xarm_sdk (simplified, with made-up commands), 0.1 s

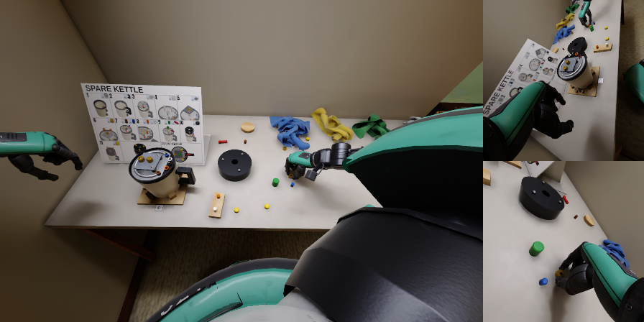R 304 -429 15, 0 0 -100, 99 13 0, 4, tips 15 31 124, 16 58 126, 6 43 71, -10 40 63, -21 40 57. L 545 202 198, 1 0 -100, -16 99 0, 22, tips 15 -21 124, 15 -73 125, 6 -43 74, -10 -40 66, -21 -39 60. Base. Head -32 48. Camera 91 -42 568, 52 -35 -77, -53 -85 3
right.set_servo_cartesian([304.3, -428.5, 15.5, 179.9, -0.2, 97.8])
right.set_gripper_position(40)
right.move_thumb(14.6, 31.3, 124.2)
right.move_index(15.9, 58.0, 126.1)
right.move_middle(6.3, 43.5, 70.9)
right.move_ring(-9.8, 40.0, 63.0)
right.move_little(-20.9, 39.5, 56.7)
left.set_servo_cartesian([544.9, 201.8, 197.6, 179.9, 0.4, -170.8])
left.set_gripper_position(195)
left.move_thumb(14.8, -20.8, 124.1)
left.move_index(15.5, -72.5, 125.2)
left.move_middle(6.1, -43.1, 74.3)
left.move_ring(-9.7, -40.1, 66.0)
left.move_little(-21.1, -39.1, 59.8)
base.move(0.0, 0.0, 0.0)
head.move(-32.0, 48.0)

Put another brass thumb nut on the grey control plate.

right.set_servo_cartesian([304.4, -427.6, 18.1, 180.1, 0.0, 98.0])
right.set_gripper_position(0)
right.move_thumb(15.9, 42.0, 121.2)
right.move_index(17.3, 47.2, 122.4)
right.move_middle(6.3, 43.5, 68.7)
right.move_ring(-9.8, 40.0, 60.7)
right.move_little(-20.9, 39.5, 55.0)
left.set_servo_cartesian([545.1, 201.7, 197.5, 179.9, 0.3, -170.8])
left.set_gripper_position(197)
left.move_thumb(14.6, -20.9, 124.1)
left.move_index(15.4, -71.4, 125.6)
left.move_middle(6.1, -43.3, 74.2)
left.move_ring(-9.8, -40.1, 65.1)
left.move_little(-21.5, -39.7, 59.3)
base.move(0.1, 0.1, 0.0)
